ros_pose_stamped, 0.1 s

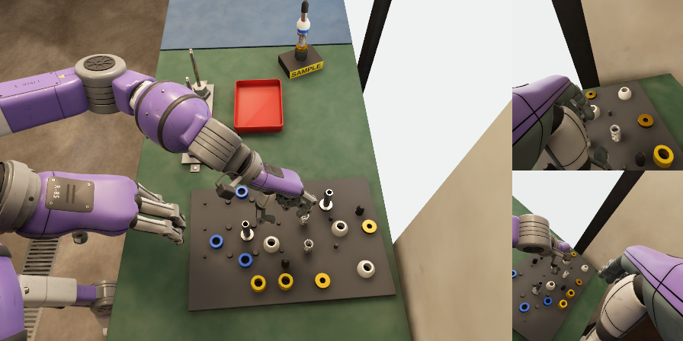R 417 -46 381, 0 0 -100, 100 0 0, 96, tips 15 -12 123, 21 106 124, 4 106 125, -13 107 122. L 643 30 123, 1 -37 -93, -100 -3 0, 26, tips 16 -19 106, 16 -75 108, 6 -44 74, -10 -40 66. Base. Camera 559 -249 806, 6 51 -86, 98 -18 -4
right_pose: {position: {x: 0.4174, y: -0.0461, z: 0.3813}, orientation: {x: 0.707, y: 0.707, z: 0.001, w: 0.001}}
right_gripper: {position: 0.0960}
right_thumb: {thumb_x: 0.0149, thumb_y: -0.0120, thumb_z: 0.1231}
right_index: {index_x: 0.0211, index_y: 0.1056, index_z: 0.1242}
right_middle: {middle_x: 0.0039, middle_y: 0.1063, middle_z: 0.1253}
right_ring: {ring_x: -0.0125, ring_y: 0.1067, ring_z: 0.1216}
left_pose: {position: {x: 0.6428, y: 0.0303, z: 0.1229}, orientation: {x: 0.703, y: -0.686, z: 0.136, w: 0.131}}
left_gripper: {position: 0.0258}
left_thumb: {thumb_x: 0.0162, thumb_y: -0.0186, thumb_z: 0.1065}
left_index: {index_x: 0.0164, index_y: -0.0751, index_z: 0.1078}
left_middle: {middle_x: 0.0062, middle_y: -0.0437, middle_z: 0.0741}
left_ring: {ring_x: -0.0100, ring_y: -0.0401, ring_z: 0.0661}
base: {forward: 0.0000, left: 0.0000, turn_left: 0.000}

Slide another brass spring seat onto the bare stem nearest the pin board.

right_pose: {position: {x: 0.4175, y: -0.0462, z: 0.3813}, orientation: {x: 0.707, y: 0.707, z: 0.001, w: 0.000}}
left_pose: {position: {x: 0.6680, y: -0.0104, z: 0.0919}, orientation: {x: 0.741, y: -0.645, z: 0.143, w: 0.123}}
left_gripper: {position: 0.0257}
left_thumb: {thumb_x: 0.0162, thumb_y: -0.0188, thumb_z: 0.1068}
left_index: {index_x: 0.0164, index_y: -0.0752, index_z: 0.1078}
left_middle: {middle_x: 0.0054, middle_y: -0.0437, middle_z: 0.0743}
left_ring: {ring_x: -0.0100, ring_y: -0.0401, ring_z: 0.0662}
base: {forward: 0.0000, left: -0.0001, turn_left: 0.000}
